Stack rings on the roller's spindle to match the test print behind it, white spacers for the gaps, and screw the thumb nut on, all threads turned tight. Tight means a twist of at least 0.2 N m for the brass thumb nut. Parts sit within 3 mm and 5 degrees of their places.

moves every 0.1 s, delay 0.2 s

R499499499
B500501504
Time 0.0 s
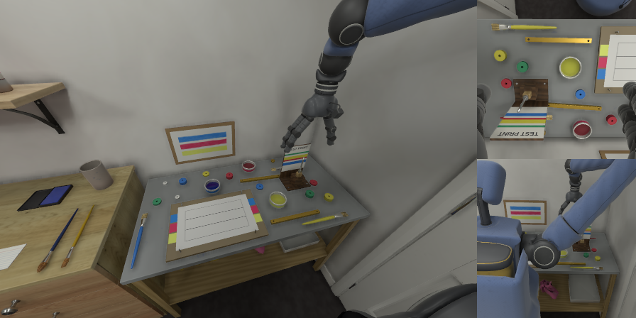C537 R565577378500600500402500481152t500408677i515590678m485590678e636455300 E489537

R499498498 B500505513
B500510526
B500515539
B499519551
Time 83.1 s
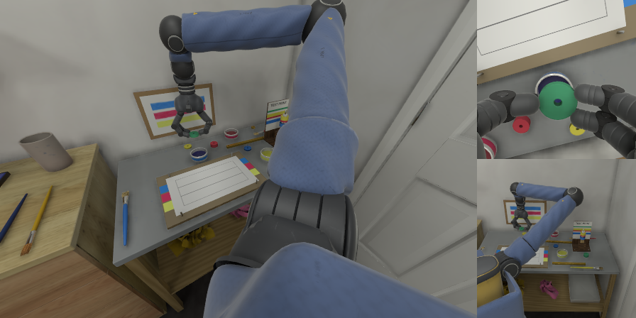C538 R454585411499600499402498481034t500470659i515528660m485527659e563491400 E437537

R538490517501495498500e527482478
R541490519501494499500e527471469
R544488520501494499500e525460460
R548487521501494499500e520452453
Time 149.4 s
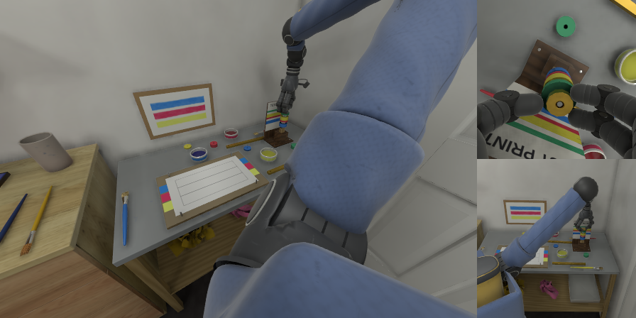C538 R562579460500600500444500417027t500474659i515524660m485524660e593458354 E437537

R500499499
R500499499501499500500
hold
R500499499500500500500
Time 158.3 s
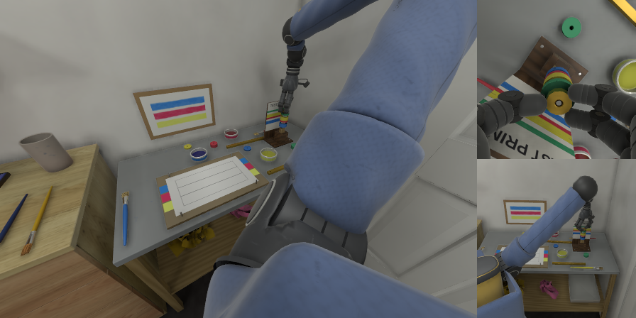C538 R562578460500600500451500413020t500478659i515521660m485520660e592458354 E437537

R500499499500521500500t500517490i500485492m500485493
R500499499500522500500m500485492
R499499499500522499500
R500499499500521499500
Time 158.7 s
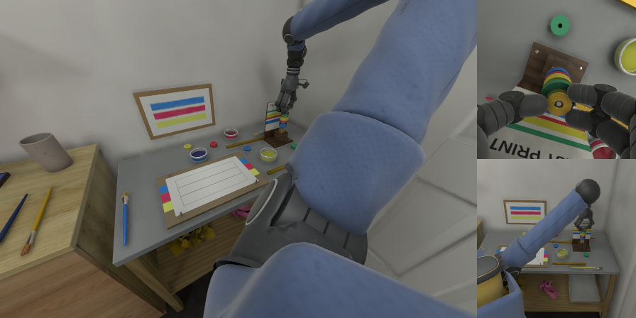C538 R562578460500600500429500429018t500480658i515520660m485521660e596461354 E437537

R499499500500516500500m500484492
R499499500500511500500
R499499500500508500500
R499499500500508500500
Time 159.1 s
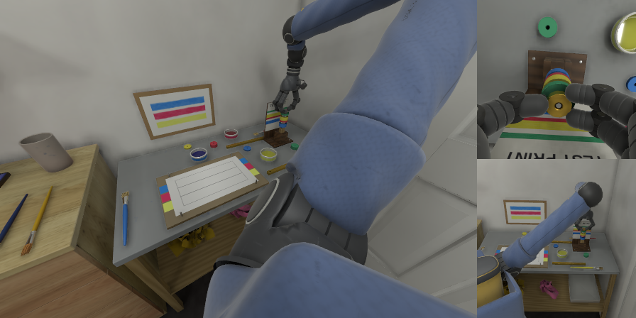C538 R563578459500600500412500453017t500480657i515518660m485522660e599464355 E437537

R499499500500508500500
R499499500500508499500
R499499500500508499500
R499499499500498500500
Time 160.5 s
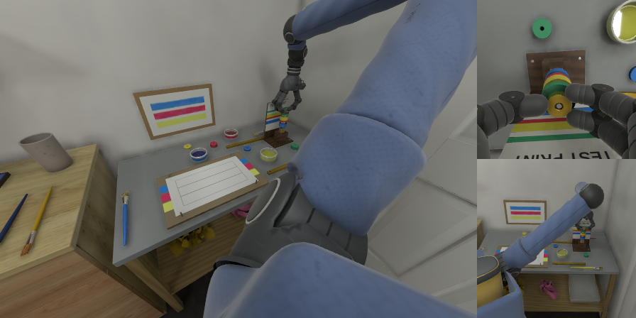C538 R563578459499600500408500461019t500479657i515518660m485523660e600465355 E437537

R500476498t500495501i500506500m500503500
R501465496m500501500
R504459492m500499500
R507458485
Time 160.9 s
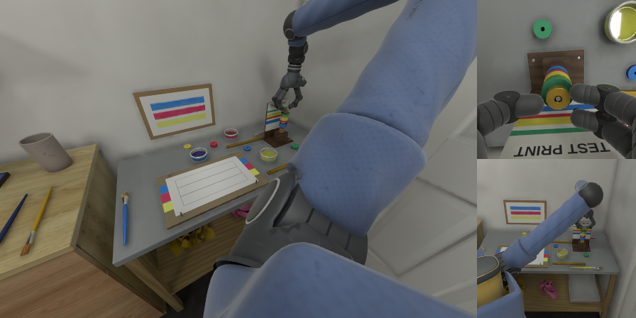C538 R563572459499600500408500461030t500473658i515525660m485527660e598461352 E437537

R510463481
R511471480
R510480482
R508486486
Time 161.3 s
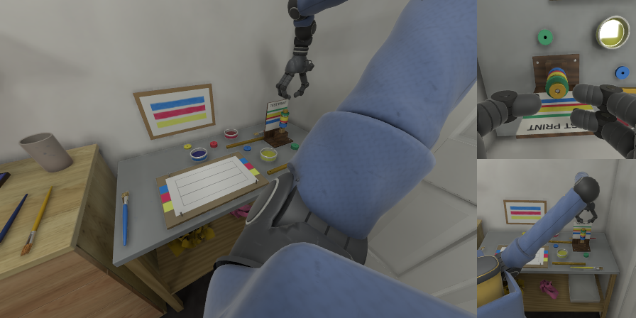C538 R566556453500600501408500461032t500472658i515526660m485527660e597453342 E437537

R505491491
hold
hold
hold
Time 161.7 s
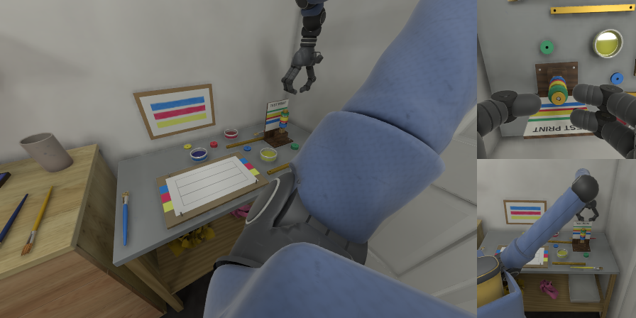C538 R569551449499600501408500461032t500472658i515526660m485526660e597451338 E437537

hold
hold
hold
hold
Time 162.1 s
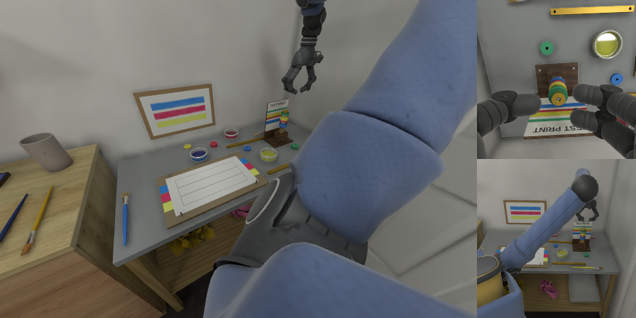C538 R569551448499600500408500461032t500472658i515526660m485526660e597451338 E437537

hold
hold
hold
hold
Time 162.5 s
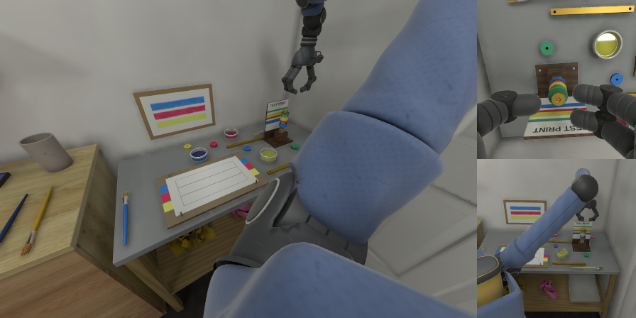C538 R569551449500600500408500461032t500472658i515526660m485526660e597451338 E437537

hold
hold
hold
hold
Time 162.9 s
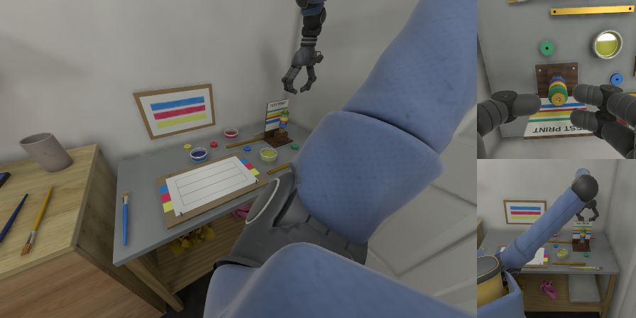C538 R569551449500600500408500461032t500472658i515526660m485526660e597451338 E437537

done
